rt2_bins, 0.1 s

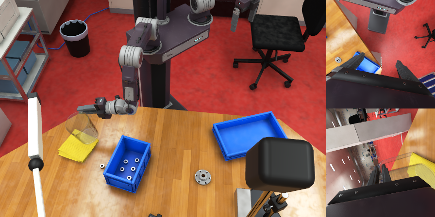R 120 -652 190, -67 -71 -23, 17 15 -97, 12. L 385 130 495, 0 0 -100, 0 100 0, 110. Camera 1073 -893 1373, -48 38 -79, 62 78 0

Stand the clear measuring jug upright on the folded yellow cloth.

0 126 118 128 120 135 137 255 128 128 128 128 128 128 0
